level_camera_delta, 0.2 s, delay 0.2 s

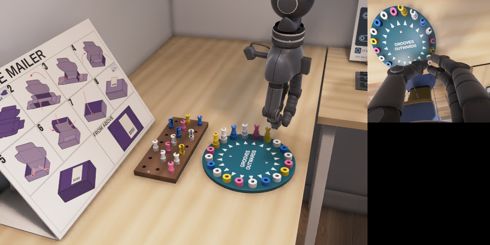R 184 454 729, -1 100 7, 55 -5 83, 0, tips 0 -10 176, 15 12 179, -15 7 177. Base. Camera 538, -3 53 85, 100 5 0

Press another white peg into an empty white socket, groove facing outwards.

R509526497499496498501t500504499i500495498m500500500 B500500500
